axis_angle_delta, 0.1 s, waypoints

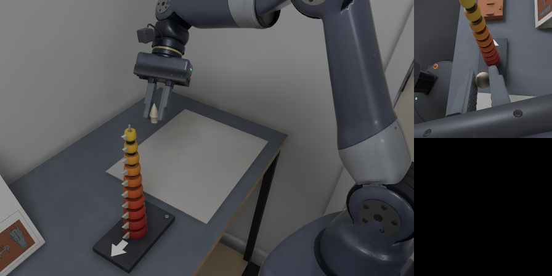R 467 226 260, -44 48 -76, 75 66 -2, 19. Base. Camera -69 516 661, 62 -51 -60, -58 -81 8

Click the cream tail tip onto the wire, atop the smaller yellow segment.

position: -4.3 5.3 6.1; rotation: 0.13 0.04 -0.99 1.5; gripper: 0.0
base: 0.0 0.1 0.0
